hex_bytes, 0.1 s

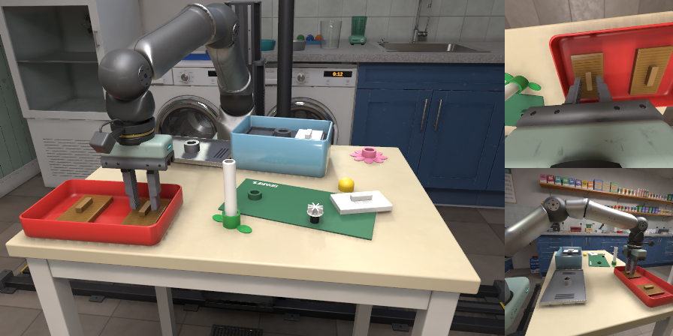R -195 323 572, 0 100 0, -99 0 13, 28. Camera 360, 0 41 91, 100 1 0

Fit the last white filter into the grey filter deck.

7D379376D80080188EBFC
